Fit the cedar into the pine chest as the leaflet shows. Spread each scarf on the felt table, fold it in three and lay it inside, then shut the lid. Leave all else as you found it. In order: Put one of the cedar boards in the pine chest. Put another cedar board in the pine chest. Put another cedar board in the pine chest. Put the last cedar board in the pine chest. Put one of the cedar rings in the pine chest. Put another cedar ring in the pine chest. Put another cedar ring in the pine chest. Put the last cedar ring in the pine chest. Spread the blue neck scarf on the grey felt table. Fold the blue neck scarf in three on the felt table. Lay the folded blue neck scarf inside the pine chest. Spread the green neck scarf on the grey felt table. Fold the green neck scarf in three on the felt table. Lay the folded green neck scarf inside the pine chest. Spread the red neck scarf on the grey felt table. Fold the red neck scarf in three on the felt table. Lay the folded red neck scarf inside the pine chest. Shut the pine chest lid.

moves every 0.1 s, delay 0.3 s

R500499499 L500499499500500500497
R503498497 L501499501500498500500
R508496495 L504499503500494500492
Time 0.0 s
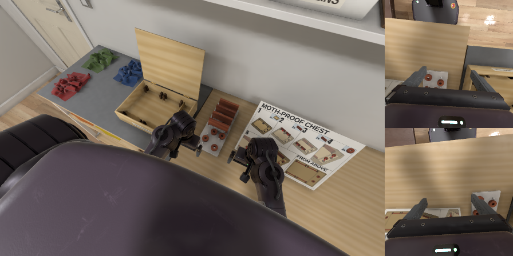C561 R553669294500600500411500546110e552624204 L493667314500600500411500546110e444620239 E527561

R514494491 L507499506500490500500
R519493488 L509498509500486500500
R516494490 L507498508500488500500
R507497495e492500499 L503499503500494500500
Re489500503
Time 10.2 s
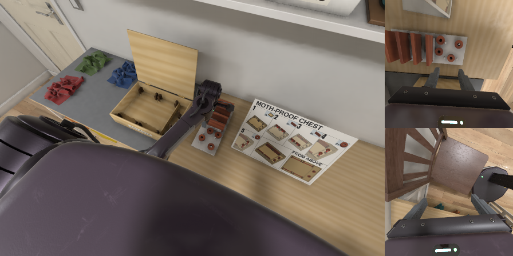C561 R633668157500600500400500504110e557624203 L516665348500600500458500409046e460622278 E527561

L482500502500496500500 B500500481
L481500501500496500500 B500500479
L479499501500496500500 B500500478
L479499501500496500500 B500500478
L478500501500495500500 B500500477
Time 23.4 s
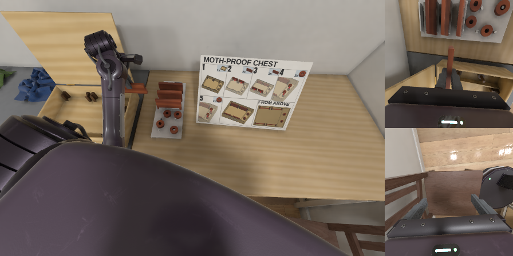C561 R633668157500600500400500504110e557624203 L430628370502598522495522403011e441620283 E527561

L456500503497500501500
L456500503
L457500503498500500500
L457501503497500500500
L458500503498500501500
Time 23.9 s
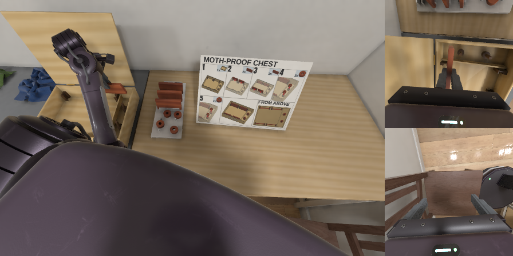C561 R633668157500600500400500504110e557624203 L408628371501598519496519402011e438618288 E527561

L466500502499500501500
L476500500
L488499499
L497498499499500500500
hold
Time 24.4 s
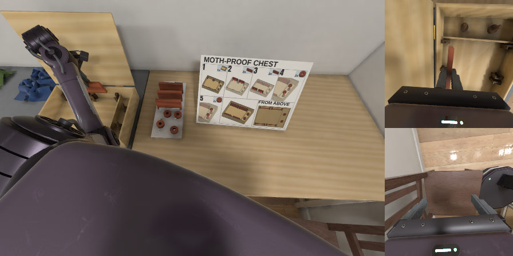C561 R633668157500600500400500504110e557624203 L386629373501599515495515401011e431612296 E527561

hold
hold
hold
hold
L501500499
hold
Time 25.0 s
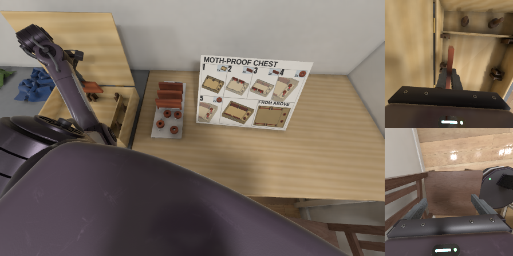C561 R633668157500600500400500504110e557624203 L383629373501599514496514401011e429611298 E527561

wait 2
L492499501
L482499503
L471499506499500500500
L463500508498500501500
L459500509498500501500
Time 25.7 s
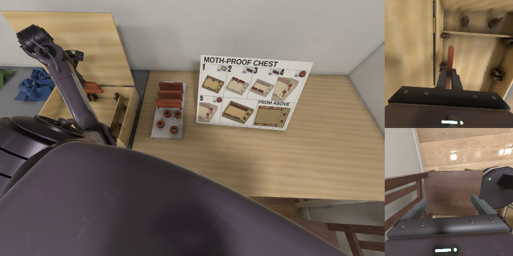C561 R633668157500600500400500504110e557624203 L382629373501599514496514401011e428610298 E527561

L460500509498499500500
L465502508498499500500
L471505507498500501500
L482510505
L491514504499500501500
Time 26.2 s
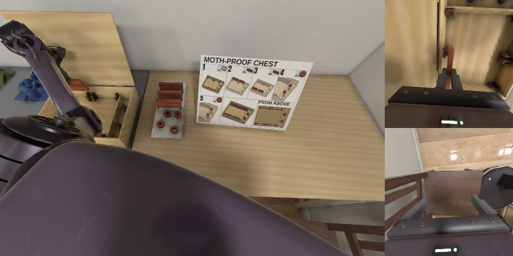C561 R633668157500600500400500504110e558624203 L363630378502600510496510401011e419599307 E527561

L497513502
L499509501
L500505500
hold
hold
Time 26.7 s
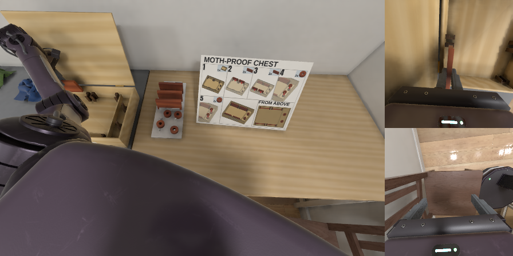C561 R633668157500600500400500504110e558624203 L354636381501600506496506400011e413590311 E527561

hold
hold
hold
L501498499
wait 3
L500503498
L500508497
L501508497
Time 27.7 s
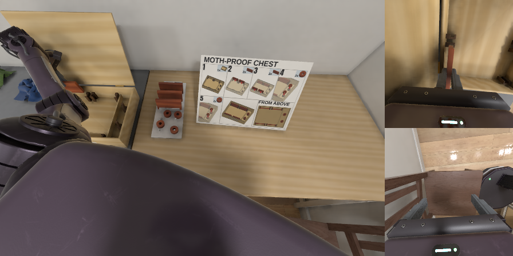C561 R633668157500600500400500504110e558624203 L354638381501600507496507400011e414590311 E527561

L501506498
L500504499
L500503499
L500503499
L500504498
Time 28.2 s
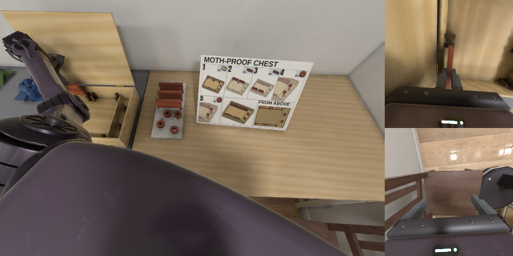C561 R633668157500600500400500504110e558624203 L354642381501600506496506400011e414591311 E527561

hold
L501503499499500499500
hold
hold
L500500498
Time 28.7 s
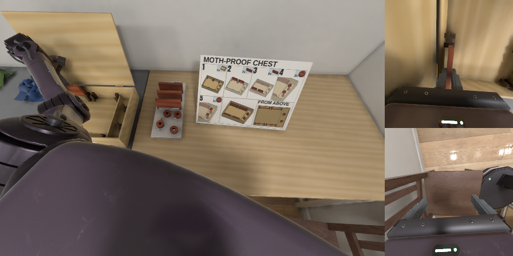C561 R633668157500600500400500504110e557624203 L353643381500600507496507400011e414591311 E527561

L500497498
hold
L501497498
L501499498
L501501498
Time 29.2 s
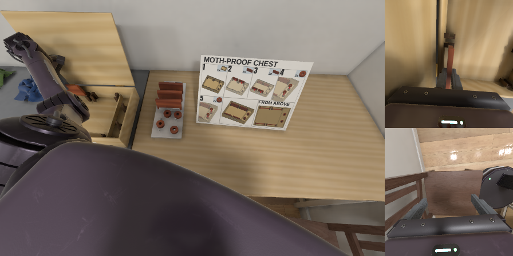C561 R633668157500600500400500504110e558624203 L354642381501600506496506400011e414591311 E527561

L500502499
L500503499
hold
hold
hold
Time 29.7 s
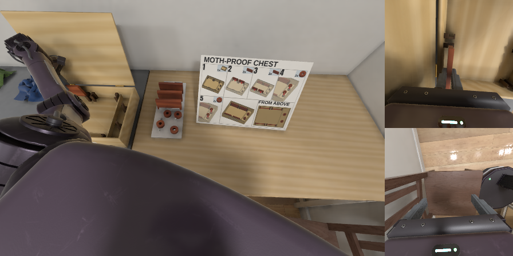C561 R633668157500600500400500504110e558624203 L354643381501600506496506400011e414591311 E527561

L501501499
L501503499
L501503499
L500503499
L500504499
L500504499
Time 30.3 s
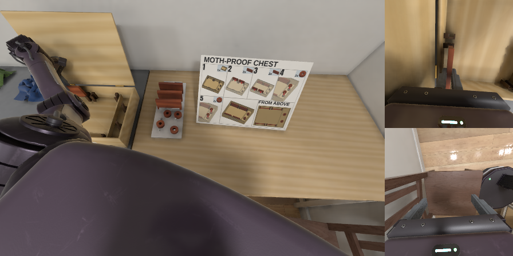C561 R633668157500600500400500504110e558624203 L354645381501600506496506400011e414591311 E527561

L501504499
L501503499
hold
hold
hold
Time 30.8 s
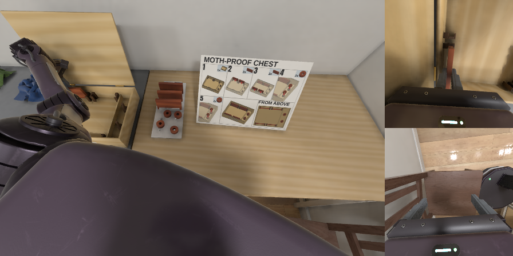C561 R633668157500600500400500504110e558624203 L354648381501600506496506400011e414591311 E527561

L500499498500500500511
hold
hold
hold
hold
hold
